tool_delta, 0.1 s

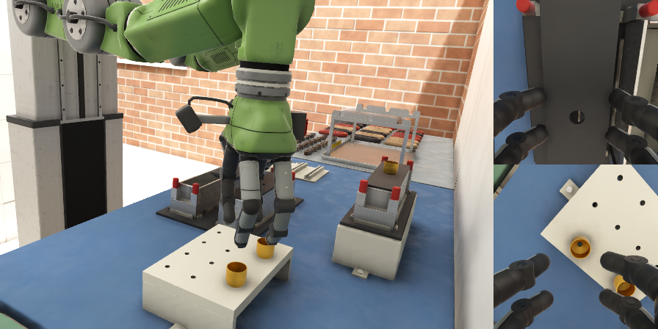R 19 185 406, 0 100 0, -27 0 96, 41, tips 18 -29 146, 18 29 146, -18 29 147, -18 -29 146. L 22 207 760, 1 100 -1, -88 2 48, 50, tips 19 34 147, 18 -32 146, -18 -32 146, -18 34 146. Base. Camera 325, 2 27 96, 100 -8 0

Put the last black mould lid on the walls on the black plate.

R500500500500500500501t500500500i500500500m500500500r500500500 L487559495497499500486t500483496i500523493m500523493r500477494 B500500500
